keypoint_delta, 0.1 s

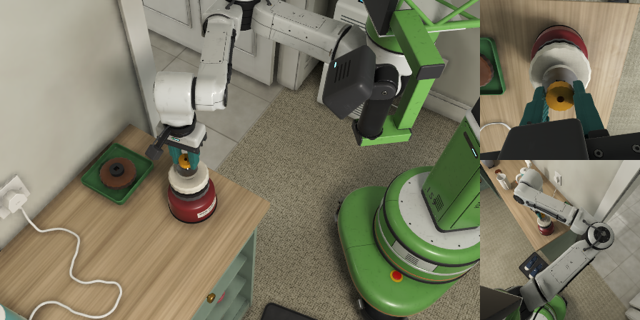R -124 881 610, 0 100 0, 93 0 -36, 33. Base. Camera 1080, 0 82 57, 100 0 0

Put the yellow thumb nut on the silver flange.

R500501500530501488470501512 B500500500
